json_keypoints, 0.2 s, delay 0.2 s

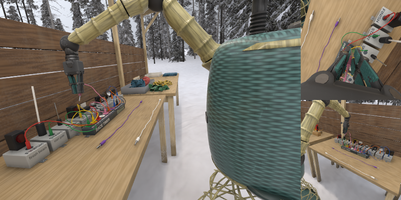R 826 -35 251, -6 13 -99, 97 23 -3, 12. Base. Camera 251 591 368, 28 -92 -26, -96 -26 -9
{"arm": {"points": [833.3, -51.1, 369.6, 809.9, -39.2, 251.4, 841.5, -31.7, 250.3]}, "base": [0.0, 0.0, 0.000]}

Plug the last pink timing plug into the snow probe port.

{"arm": {"points": [875.2, -5.5, 361.9, 871.1, -20.6, 242.5, 889.2, -12.3, 242.5]}}
